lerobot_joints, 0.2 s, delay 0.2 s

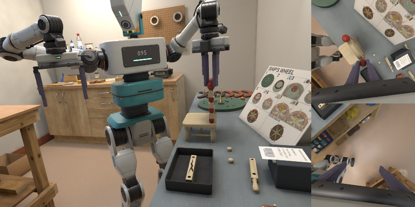R joints 27 106 -5 127 -65 99 -146, 285 -389 246, 0 0 -100, 0 -100 0, 128. L joints 132 16 -130 81 -45 77 153, 503 114 249, 0 0 -100, 95 32 0, 25. Torso joints 364. Base. Camera 1090 -437 392, -86 44 -25, 48 87 -9
{"right_j1.pos": 27.1, "right_j2.pos": 105.6, "right_j3.pos": -5.4, "right_j4.pos": 126.8, "right_j5.pos": -65.2, "right_j6.pos": 98.9, "right_j7.pos": -145.8, "right_grip.pos": 100, "left_j1.pos": 132.3, "left_j2.pos": 15.9, "left_j3.pos": -130.0, "left_j4.pos": 80.9, "left_j5.pos": -44.8, "left_j6.pos": 76.7, "left_j7.pos": 153.4, "left_grip.pos": 20, "t1.pos": 363.7, "forward.pos": 0.0, "left.pos": 0.0, "turn_left.pos": 0.0}

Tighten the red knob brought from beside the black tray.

{"right_j1.pos": 27.2, "right_j2.pos": 105.6, "right_j3.pos": -5.5, "right_j4.pos": 126.8, "right_j5.pos": -65.2, "right_j6.pos": 98.9, "right_j7.pos": -145.8, "right_grip.pos": 100, "left_j1.pos": 128.3, "left_j2.pos": 18.8, "left_j3.pos": -123.1, "left_j4.pos": 81.0, "left_j5.pos": -51.0, "left_j6.pos": 80.2, "left_j7.pos": 121.0, "left_grip.pos": 0, "t1.pos": 363.7, "forward.pos": 0.0, "left.pos": 0.0, "turn_left.pos": 0.0}
